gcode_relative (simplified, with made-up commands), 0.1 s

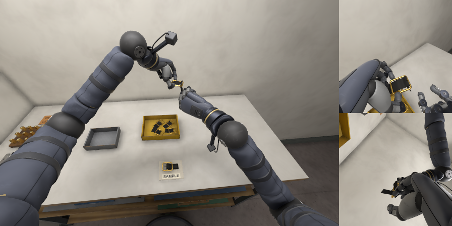R 532 -78 303, 99 -9 -11, 10 99 11, 11, tips 15 28 125, 15 65 126, 6 43 74, -10 40 66, -21 39 59. L 587 -22 314, -13 -43 -89, -97 22 4, 21, tips 18 -22 107, 17 -71 108, 7 -44 67, -10 -42 59, -22 -40 54. Base. Head 0 46. Camera 131 0 618, 69 0 -72, 0 -100 0

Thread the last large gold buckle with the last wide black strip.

T1 G91 G1 X0.4 Y3.8 Z-3.7 A-1.8 B-5.4 C-1.4 S11.0
T2 G91 G1 X0.0 Y0.0 Z0.0 A0.0 B0.0 C0.0 S5.7
